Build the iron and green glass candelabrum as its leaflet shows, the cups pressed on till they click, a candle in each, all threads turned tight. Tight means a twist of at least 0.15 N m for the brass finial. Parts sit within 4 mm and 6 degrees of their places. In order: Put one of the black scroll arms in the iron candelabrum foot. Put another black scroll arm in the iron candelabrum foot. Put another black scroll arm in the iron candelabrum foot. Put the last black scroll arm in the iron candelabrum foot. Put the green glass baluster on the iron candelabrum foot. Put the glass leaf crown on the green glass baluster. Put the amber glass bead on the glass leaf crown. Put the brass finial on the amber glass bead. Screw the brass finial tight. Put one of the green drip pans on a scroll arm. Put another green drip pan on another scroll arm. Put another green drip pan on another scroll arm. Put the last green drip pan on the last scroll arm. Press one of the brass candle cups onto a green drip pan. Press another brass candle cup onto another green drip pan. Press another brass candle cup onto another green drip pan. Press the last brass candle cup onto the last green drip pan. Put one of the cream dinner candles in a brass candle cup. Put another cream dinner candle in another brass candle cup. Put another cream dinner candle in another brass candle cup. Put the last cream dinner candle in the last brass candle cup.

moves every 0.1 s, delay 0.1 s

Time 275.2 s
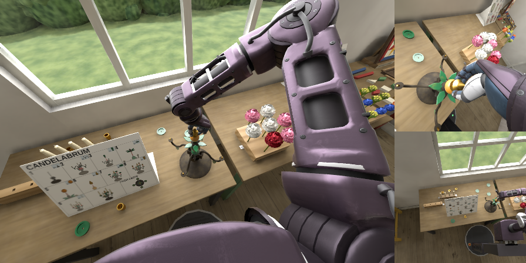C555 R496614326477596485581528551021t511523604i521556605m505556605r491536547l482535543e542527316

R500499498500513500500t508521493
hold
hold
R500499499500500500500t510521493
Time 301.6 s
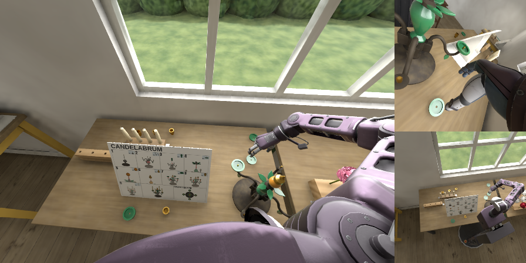C555 R570648321500600499402500480073t512497605i520582605m506582605r492534555l482533550e602560281

hold
hold
R499499500
hold
R498499500
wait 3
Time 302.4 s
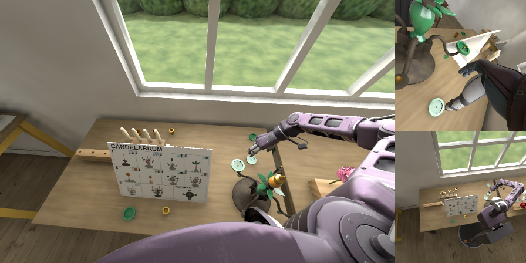C555 R570647321501600499402501480073t512497605i520582605m506582605r492534555l482533550e602560281

R499500500
R499505499e500507500
R499514499e500515500
R500523499e500523500
R500527500e499527501
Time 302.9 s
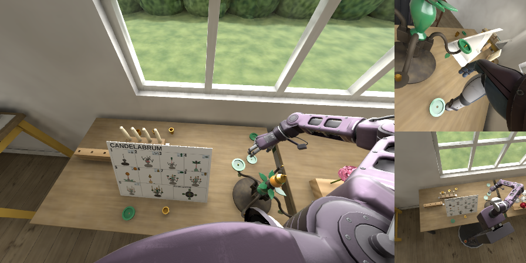C555 R570648321501600499402501480073t512497605i520582605m506582605r492534555l482533550e602559281

R499526500e499526501
R499522499e500523500
R499514500e501517498
hold
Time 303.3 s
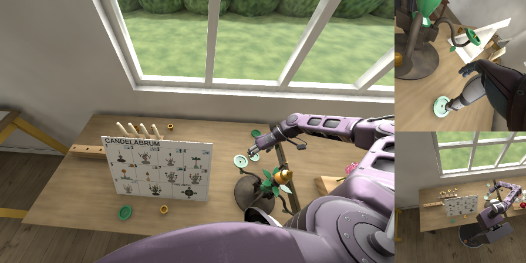C555 R570649321501600499402501480073t512497605i520582605m506582605r492534555l482533550e602560282

R499500499
hold
hold
hold
R502504505
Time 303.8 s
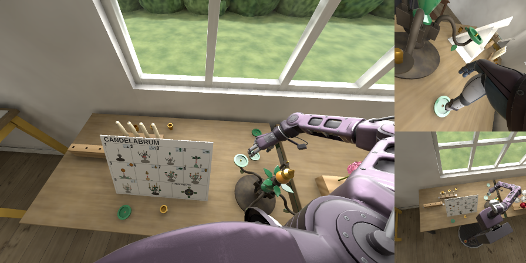C555 R570648321501600499402501480073t512497605i520582605m506582605r492534555l482533550e602561281

R505510511500501501500
R507518516
R508523517501502500500
R506521513
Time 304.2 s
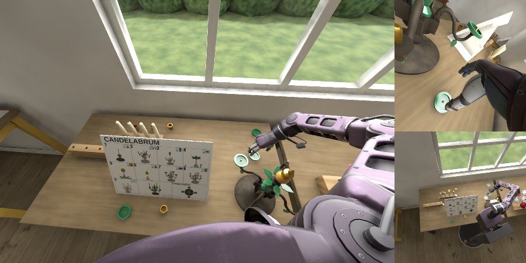C555 R572652325500600499402499481073t512497605i520582605m506582605r492534555l482533550e600564285

R504516507501501500500e492517505
R501508502
hold
hold
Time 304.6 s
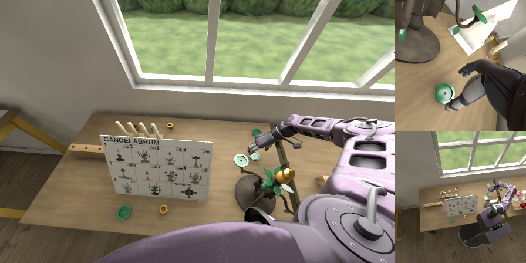C555 R574658328499600500402499482073t512497605i520582605m506582605r492534555l482533550e596570287

hold
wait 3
R500508500
R501518500
R501527501e487527503
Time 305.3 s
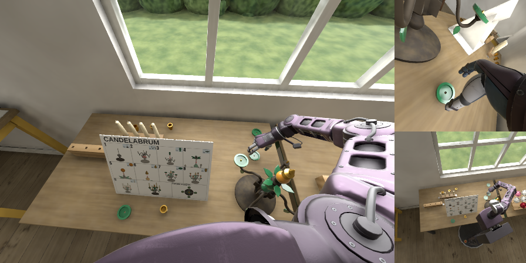C555 R574659329499600500402499482073t512497605i520582605m506582605r492534555l482533550e596570288

R500529500e486531501
R500525499e487528500
R499518499
R499509499
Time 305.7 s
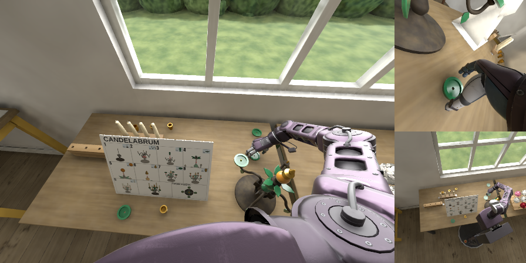C555 R575668329499600500402499482073t512497605i520582605m506582605r492534555l482533550e591580289

R499503499
hold
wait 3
R500499500
hold
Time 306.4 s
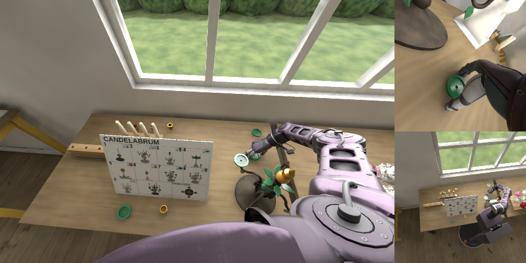C555 R575672329499600500402499482073t512497605i520582605m506582605r492534555l482533550e589582289

hold
hold
Rt500511500i500488500m500488500
hold
Rt500510500i500490500m500490500
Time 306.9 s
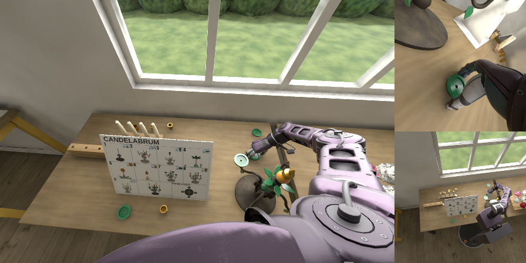C555 R575671329499600500402499482061t513502605i520575606m505575605r492534555l482533550e589583289

Rt500502500
Ri500499500m500499500
Rt500507500i499497500m500497500r500500499l500500499
Rt501514499i499495500m500494499r500500497l500500498
Rt501515499i499494500m500493499
Rt501515498i500492499m500492498l501500498
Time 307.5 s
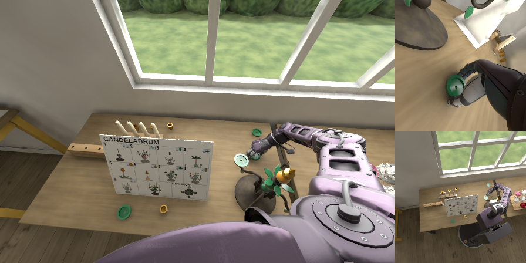C555 R575671329499600500402499482050t513507605i520570606m505570605r492534554l482533549e589583289

Rm500491498r500500498l501500498
Rr500500498
Rr500500498l500500498
hold
R499498499t500514499i499494500m500493499r500500498l500500498
R498490499r500500498
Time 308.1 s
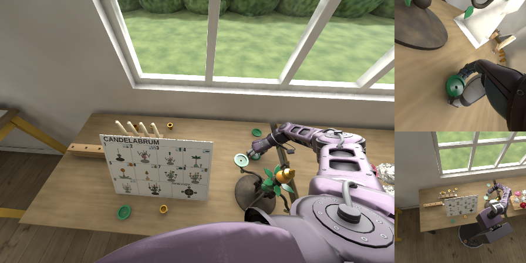C555 R575672329499600500402499482049t513507604i521569605m506569605r492534551l483533546e589583289

R495478500500499500500t500513499l500501498
R487463500500497500500r500501498
R479450501500496500500
R472441501500494500500
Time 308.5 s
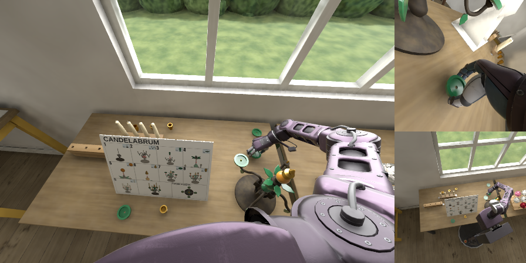C555 R573664329500600500402500481049t512508604i520569606m506569605r492534548l482534544e593577288

R468437502500493500500
R465436503500492500500t501514499r499501499l500501499
R465437503499492500500e504476501
R466439502499492501500e501478504
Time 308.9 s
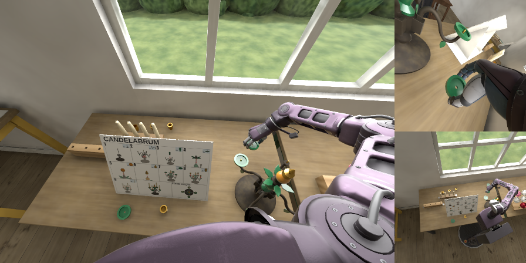C555 R562641330500600501404500473049t512508604i520569606m506569605r492535547l482534543e599565285

R468444502499493501500e499481505
R472453501500494500500
R476463501500496500500
R482474501499497500500
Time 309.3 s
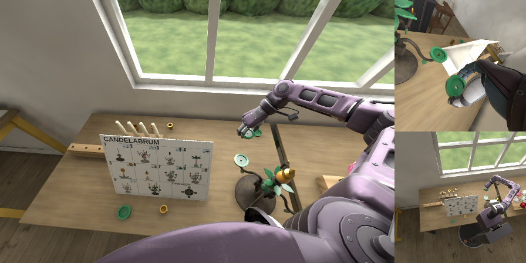C555 R550620331500600501407500464049t513508604i520569606m506569605r491535547l482535543e599557287

R486482501
R492491500
hold
R498499499
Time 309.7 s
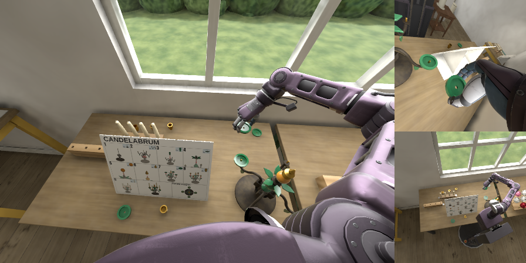C555 R545612332500600500408500461049t513508604i520569606m506569605r491535547l482535543e598555289

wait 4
R499500499
hold
hold
hold
B500500496
B500500485
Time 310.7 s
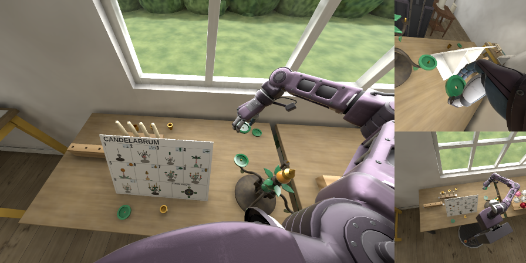C555 R544612332500600500408500461049t513508604i520569606m506569605r491535547l482535543e598555289

B500501469
B500501453
B500501441
B500502433
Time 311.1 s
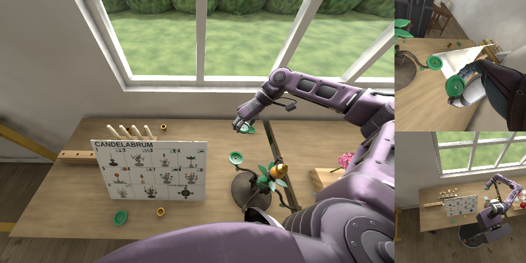C555 R544612332500600499408500461049t513508604i520569606m506569605r491535547l482535543e599555286

B500502429
B501502429
B501501433
B500501440
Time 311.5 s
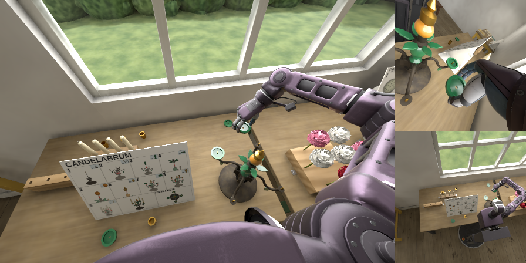C555 R544612332500600500408500461049t513508604i520569606m506569605r491535547l482535543e598555289

B500501452
B500501467
B500501484
hold
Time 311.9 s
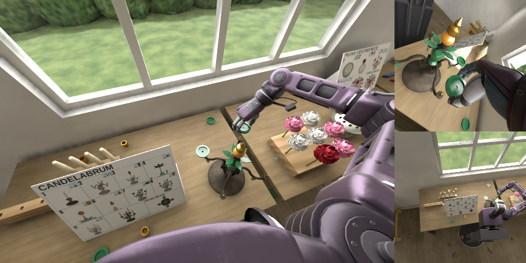C555 R544612332500600500408500461049t513508604i520569606m506569605r491535547l482535543e598555289

hold
hold
hold
hold
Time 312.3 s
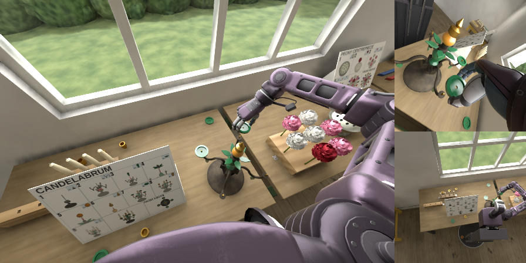C555 R544612332500600500408500461049t513508604i520569606m506569605r491535547l482535543e598555289

hold
R500501499
R500502499
hold
R500500499
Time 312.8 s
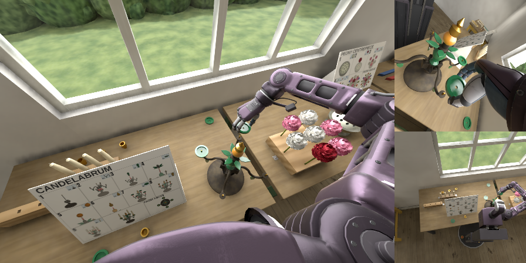C555 R545613332500600500408500461049t513508604i520569606m506569605r491535547l482535543e598556289

hold
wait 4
R499508500500501501500
R500516501499501501500t502514499i499494499m499493499r500501500
R500524501498500501500
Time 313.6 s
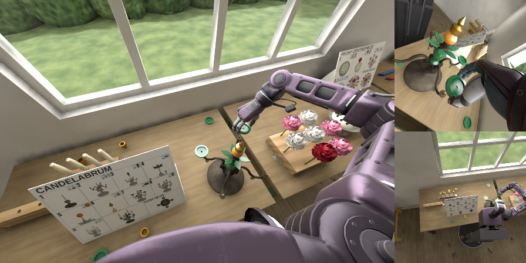C555 R545615332499600499408499462049t513508604i520569606m506569605r491535547l482535543e598556289

R500525502497500501500
R499522501
R499516500
R499509498
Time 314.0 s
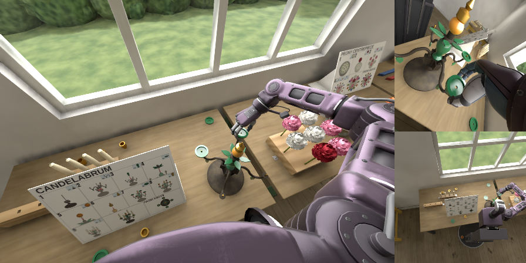C555 R545624332498600496408497462049t514507605i520569605m505569605r491536547l482535542e596560291

hold
hold
Rt499514499
hold
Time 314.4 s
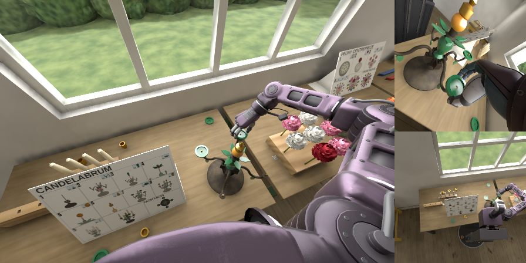C555 R545625332498600496408497462049t514507605i520569605m505569605r491536547l482535542e596561291

R499500500
R499502499
R499504499
R499505499
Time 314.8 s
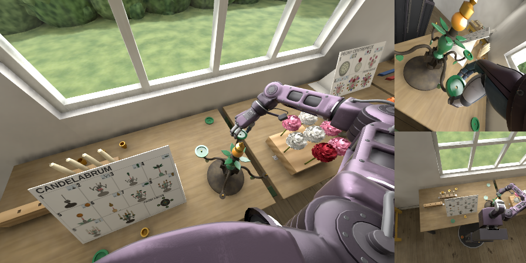C555 R545626332498600496408497462049t512508604i520569605m505569605r491536547l482535542e595561291

R499505499
R499505499
R499505499
R499506499
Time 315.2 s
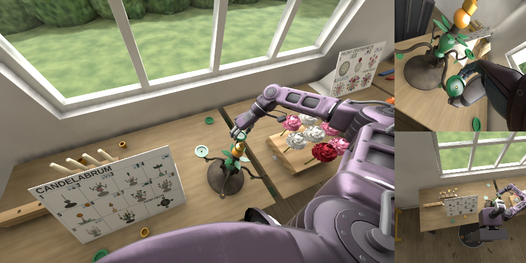C555 R545628332498600496408497462049t512508604i520569605m505569605r491536547l482535542e595562291

R499506499
R499505499
R499505499
R499505499
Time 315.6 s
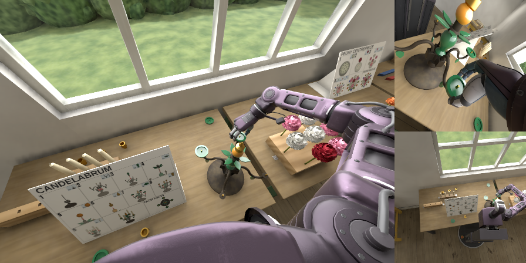C555 R545630332498600496408497462049t512508604i520569605m505569605r491536547l482535542e595563292

R499504499
R499499499
hold
hold
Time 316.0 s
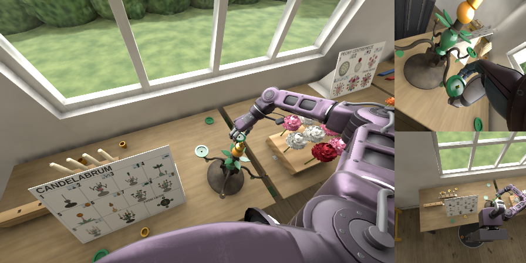C555 R545631332498600497408497462049t512507604i520569605m505569605r491536547l482535542e595563292

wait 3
Rt500510500i500496500m500495500
Rt500503500i500499500m500499500
Rt500499500i500501500m500501500
Rt500497500i500503500m500503500
Rt500495500i500506500m500506500
Rt500492500i500509500m500508500r500500501l500499501
Rt500495500i500506500r500498505l500498504
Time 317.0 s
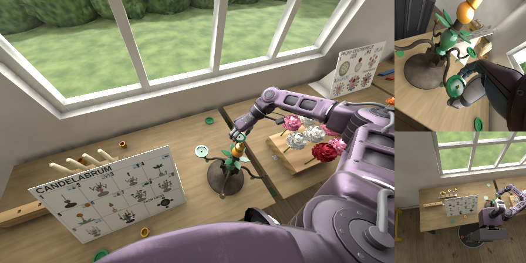C555 R545631332498600496408497462056t512504605i520572605m505573605r491536547l482535542e595563292

Rt500498500r500499504l500499503
R499498499r500498504l501499505
R499490499r500499504
R499482499r500500504l500500503
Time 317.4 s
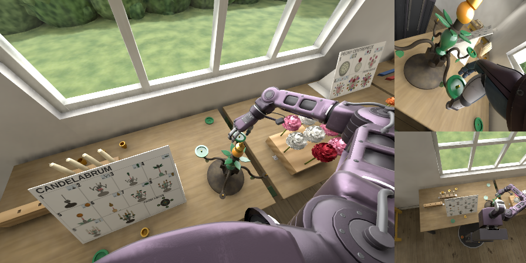C555 R545631332498600496408497462067t512499605i520578605m505579605r492534551l482533546e595563292

R499480500
R499483500l500500501
R499490499r500500501
hold
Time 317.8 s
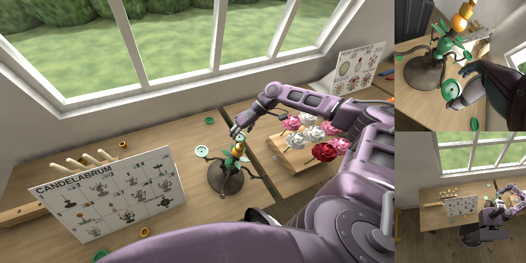C555 R545624332498600497408497462067t512499605i520578605m505579605r492534555l482533549e596561291

hold
R500499500t501499500i500502500m501502500
R502495505500505500500t501498500i500503500m501503500
R505492510500511500500i500503500
